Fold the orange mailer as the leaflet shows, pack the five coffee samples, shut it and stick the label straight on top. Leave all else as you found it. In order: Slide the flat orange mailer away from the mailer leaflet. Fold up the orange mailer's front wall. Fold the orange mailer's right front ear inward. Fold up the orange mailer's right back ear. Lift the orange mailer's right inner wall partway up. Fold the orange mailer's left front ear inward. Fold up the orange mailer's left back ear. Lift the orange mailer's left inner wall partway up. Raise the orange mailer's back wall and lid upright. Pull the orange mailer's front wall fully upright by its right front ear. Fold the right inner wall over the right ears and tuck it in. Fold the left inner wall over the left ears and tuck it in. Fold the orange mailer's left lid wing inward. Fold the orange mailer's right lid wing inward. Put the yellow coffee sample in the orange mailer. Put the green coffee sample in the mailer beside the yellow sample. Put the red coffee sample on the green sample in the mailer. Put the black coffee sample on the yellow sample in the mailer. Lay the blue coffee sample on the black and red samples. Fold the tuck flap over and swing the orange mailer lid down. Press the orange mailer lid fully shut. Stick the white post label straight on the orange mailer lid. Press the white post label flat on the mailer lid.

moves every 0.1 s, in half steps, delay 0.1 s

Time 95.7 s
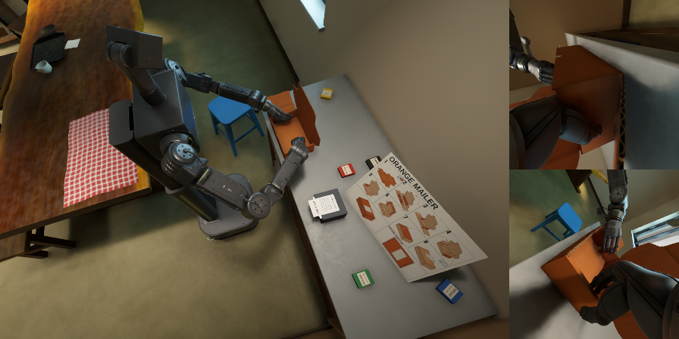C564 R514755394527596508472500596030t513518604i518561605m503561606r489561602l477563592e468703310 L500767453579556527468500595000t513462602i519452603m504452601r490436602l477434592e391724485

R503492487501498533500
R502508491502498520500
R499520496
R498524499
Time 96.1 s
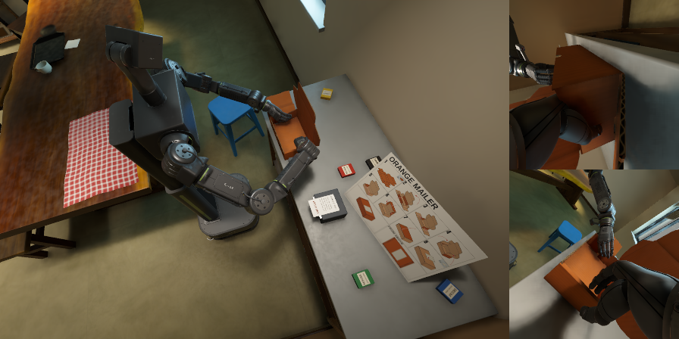C564 R514754391509599508471495595030t513518604i518561605m503561606r489561602l477562592e469703313 L500767453579556527468500595000t513462602i519452603m504452601r490436602l477434592e391724485

R498518501
hold
hold
hold
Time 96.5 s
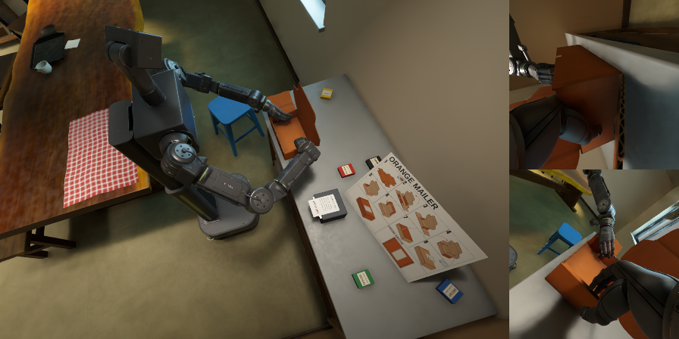C564 R513755392508599509471494595029t513518604i517560605m503561606r489561602l477562592e469703313 L500767453579555527468500595000t513462602i519452603m504452601r490436602l477434592e391724485

hold
R498490499t500494500i501508501m500505499r500506500l499506500 Lt502489495i499505498m500504498
R493464504496502501500t500490500i501514501m500510499r500510500l500510500 Lt500499500i500501500m500501500
R486452525497512503500i501516500e513478494 Lt500501500i500499500m500499500r500499500l500499500
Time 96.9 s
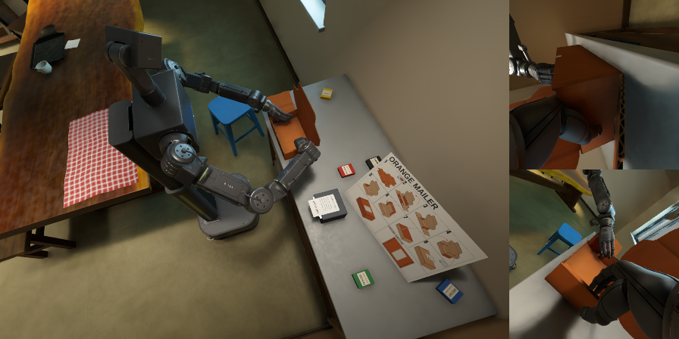C564 R513755392508599509471494595035t513516604i518564605m503563605r489564602l477566592e470703313 L500767453579556527468500595000t513462603i519451603m504452601r490436602l477434592e391724485

R479454545495524505500i500506500m500505500 Lt500501500i500498500m500498500r500498500l500498500
R474476561494534508500i499499500l500501500 L497502505499500498500t500501500i500498500m500498500r500497500l500497500
R474496570494538508500 L497500505500500500500t500502500i500497500m500497500r500496500l500496500
R474510570494540510500 L498498507500500500500t500515500i500490501m500490502r500492500l500493500
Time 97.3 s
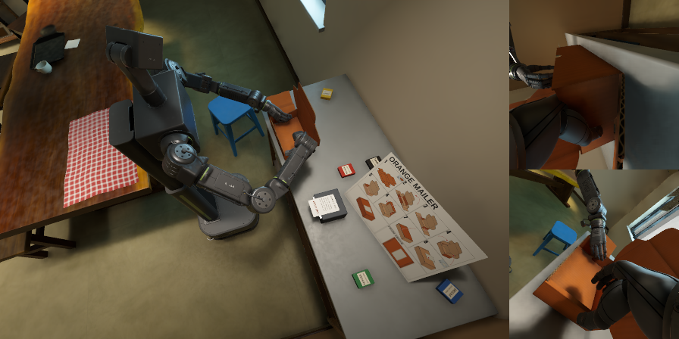C564 R510748399505600504485496599050t513508604i518572605m503570605r489571602l477573592e472701315 L500767453578556527468500595003t513465603i519449603m504449601r490434602l477432592e391724485

R473520568496540507500i500499500 L497494505499500502500t500525500i500483502m500483503r500488500l500490499
R477544558496538507500 L493476504494502510500t500524501i499481502m499481504r500487500l501491498
R479570545497534505500 L488458501489504520500i499488501r500492500l501496499
R487592527499526504500 L483440499485506527500i499496500m499495501r500498500l500499499
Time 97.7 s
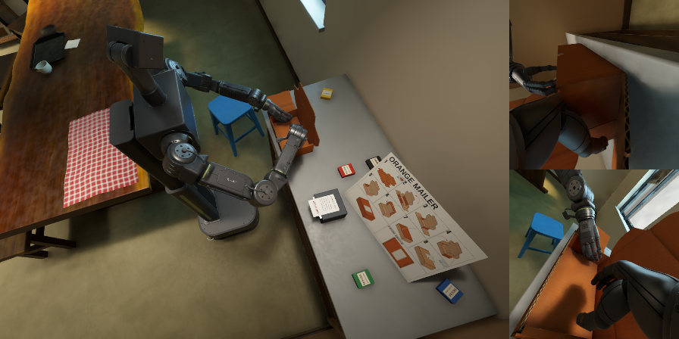C564 R506753410501600500509500600050t513508604i517571606m503570605r489571602l477573592e471705322 L500765454576560525468500595044t513488604i519431605m504431605r490420602l477421590e391722488

R493600510500518500500 L481432499482508532500i499500500r500503500l500501500
R496586501 L481430505479510535500m500501500r500504500l500501501
R497564497 L481434514477510536500r500505500l500501501
R499544496 L479442522474512534500r500504500l499501501
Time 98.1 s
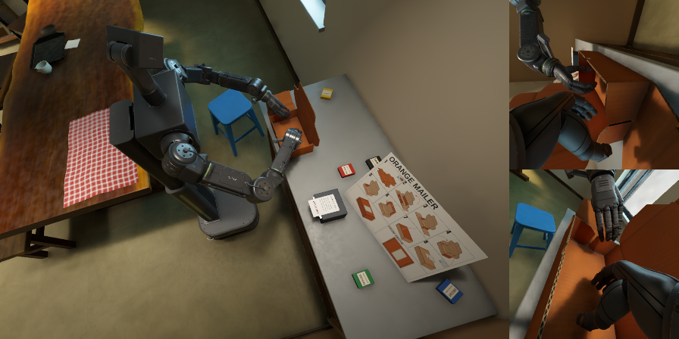C564 R505769413500600500519500598050t513508604i518571606m503570605r489571602l477573592e468711326 L496754455564575515472505596050t513492604i518429605m503429605r490422602l477423591e394714495

R499536496 L478448531474512532500r500505500l499503501
R499522496 L477452536473512530500r500504500l500503500
L478454539471512531500l500502500
L480460547471510531500
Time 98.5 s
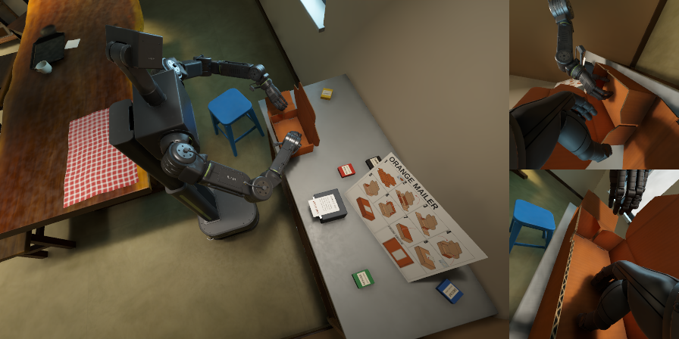C564 R505772413501600501519499598050t513508604i518570605m503570605r489571602l477573592e467712327 L491746459549587498477515596050t513492604i518429605m503429605r490428602l477427592e396707500

R499518496m500501501 L479466558471508531500
L473484576472502525500
L470502594472496518500
L468520609474490511500
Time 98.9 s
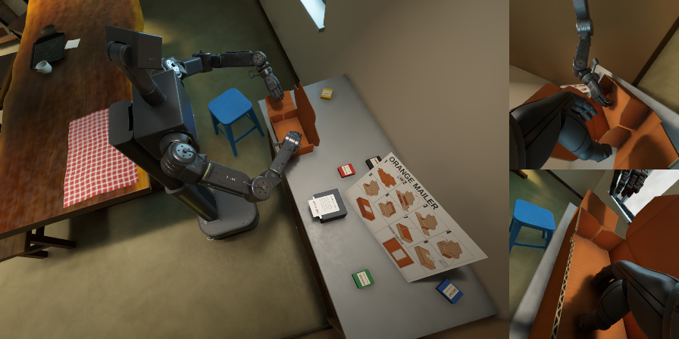C564 R505772413501600501519499598050t513508604i518570605m503570605r489571602l477573592e467712327 L487741470534592481477528593050t513492604i518429605m503429605r490428602l477427592e395705502

Ri500501500m500502501 L469530612476488509500
Rt500501501 L470536614477486506500e495494504
Ri500502500 L471536606481486505500e507484509
Rm500503501 L479526574487490504500e507482509
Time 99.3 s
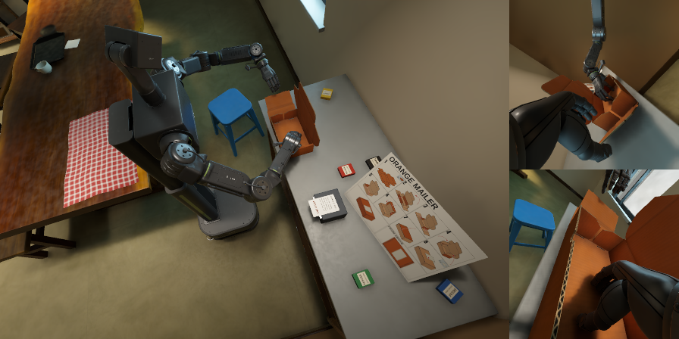C564 R505772413501600500519499598050t513507604i518570605m503569605r489571602l477573592e467712327 L481746489531590469469541586050t513492604i518429605m503429605r490428602l477427592e394704502

L490512538
hold
Rm500504501
hold
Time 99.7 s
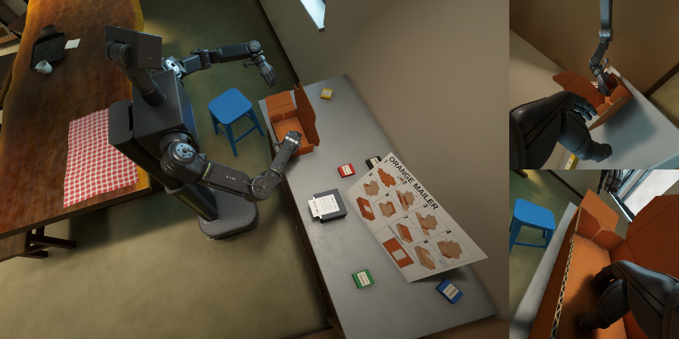C564 R505772413501600500519500598049t513508605i518570605m503570605r489571602l477573592e467712327 L479748496531589466466544583050t513492604i518429605m503429605r490428602l477427592e395702503

Ri500502500
Rm500504501
Ri500503500 L501500498
hold
Rm500505501
Rt499501500 L501500498
R498518494501500502500
L501500498
hold
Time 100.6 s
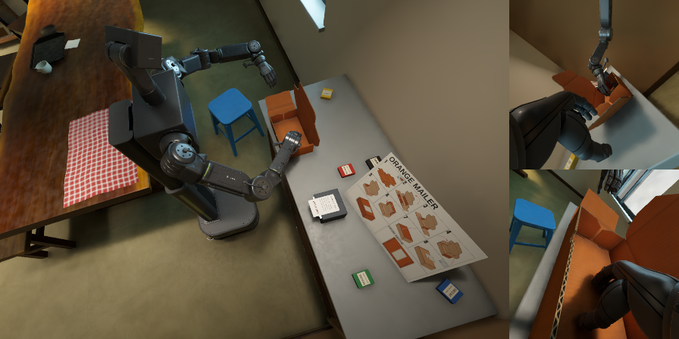C564 R505772413500600500519500598050t513508605i518571605m504570605r489571602l477573592e467712327 L479748496531589466465544583050t513492604i518429605m503429605r490428602l477427592e395702503

Ri500501501 L501500498
Le501480510
Rt499500500m499505502 Le503468518
Le503460520
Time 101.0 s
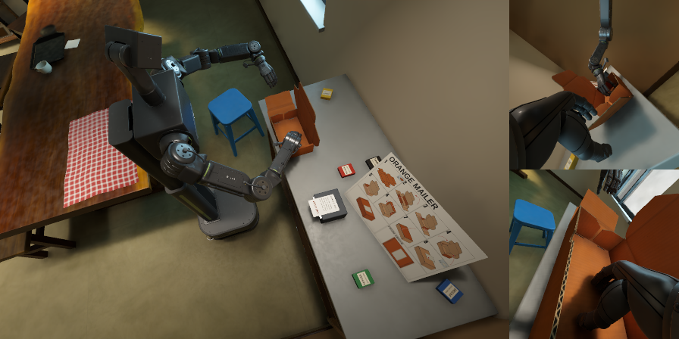C564 R505772413500600501519499598050t513508605i518571606m504571605r489571602l477573592e467712327 L479748496531589466466544583050t513492604i518429605m503429605r490428602l477427592e395700505

Le505462517
Ri500501500 Le506464515
hold
hold
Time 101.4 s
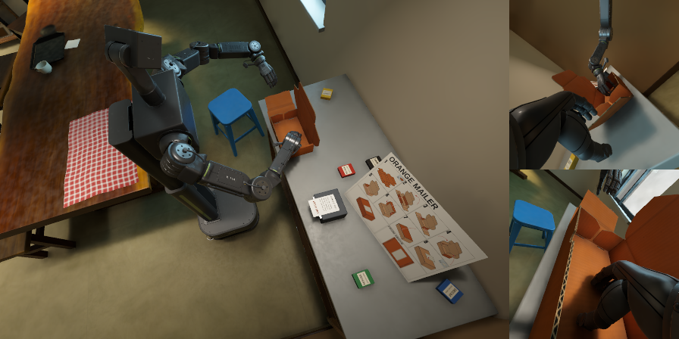C564 R505772413500600501519499598050t512508605i518571606m503571605r489571602l477573592e467712327 L479748496531589466465544583050t513492604i518429605m503429605r490428602l477427592e396694507

hold
Ri500501499
hold
Rm500505501
Ri500499500 L501502498
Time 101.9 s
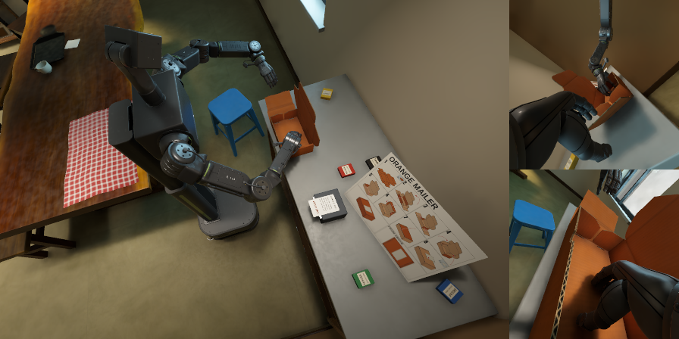C564 R505772413500600501519499598051t512508605i518572605m503570605r489571602l477573592e467712327 L479748496531589466465544583050t513492604i518429605m503429605r490428602l477427592e396694507

L504518493498500499500
L507538490495502497500
L511554487493504496500
L513560486491504496500
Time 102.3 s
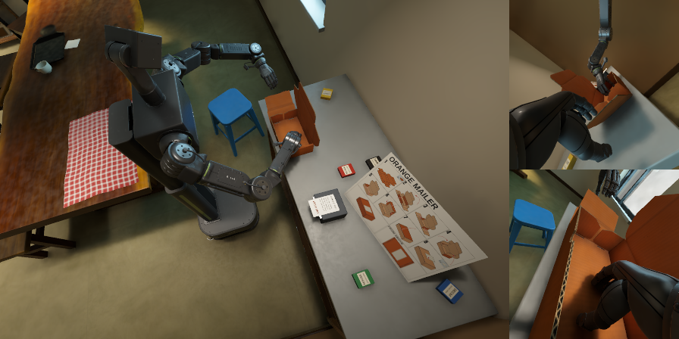C564 R505772413500600500519500598050t513508604i518571605m503571605r489571602l477573592e467712327 L480754495532587463467547582050t513492604i518429605m503429605r490428602l477427592e399697505

Rm499505501 L515562486491504496500
L513560486491504496500
L509542487
hold
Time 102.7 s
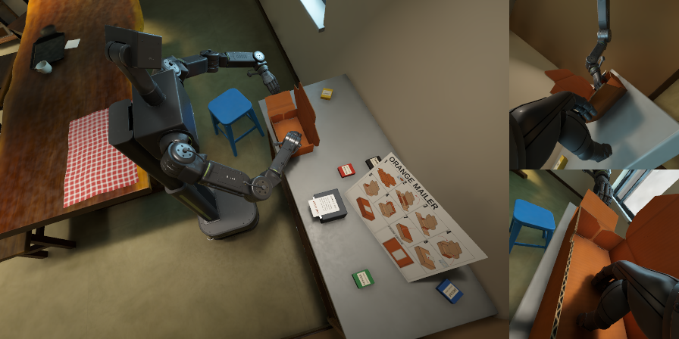C564 R505772413500600500519500598050t513508604i517571605m503571605r489571602l477573592e467712327 L482764492533584457470552580050t513492604i518429605m503429605r490428602l477427592e409704497

Rt500501500 L506494484
L509478473502502501500e480486518
L512468461e475482523
Rm499505502 L512466455501502504500e479482522
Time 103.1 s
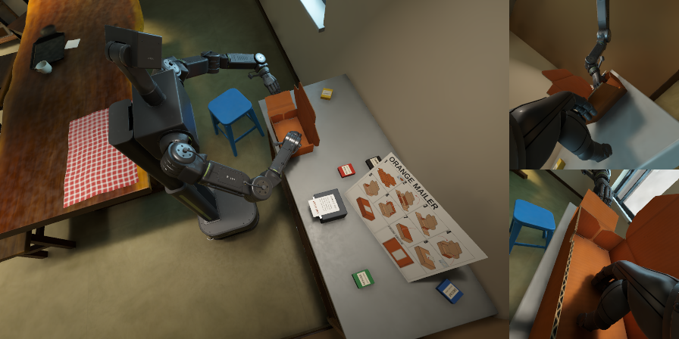C564 R505772413500600500519500598050t513508604i517571605m503571605r489571602l477573592e467712327 L483761489532585458471551581050t513492604i518429605m503429605r490428602l477427592e406703499

L512466455499504504500
Ri501500501 L512468455499506504500
L515468456497508505500
L516470454498508507500
